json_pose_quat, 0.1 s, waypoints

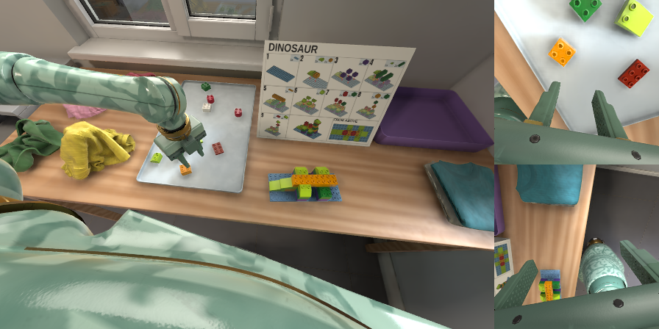R 417 -488 356, 0 0 -100, -85 -53 0, 110. L 368 253 88, 0 -1 -100, 91 -42 0, 44. Base. Camera 175 20 508, 46 15 -87, 31 -95 0
{"right": {"position": [0.417, -0.488, 0.356], "rotation": [0.001, 0.876, -0.483, 0.001], "gripper": 0.110}, "left": {"position": [0.368, 0.253, 0.088], "rotation": [0.004, 0.844, 0.536, -0.003], "gripper": 0.044}, "base": [0.000, 0.000, 0.000]}

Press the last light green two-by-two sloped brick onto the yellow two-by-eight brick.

{"left": {"position": [0.360, 0.281, 0.086], "rotation": [0.001, 0.817, 0.576, -0.002]}}
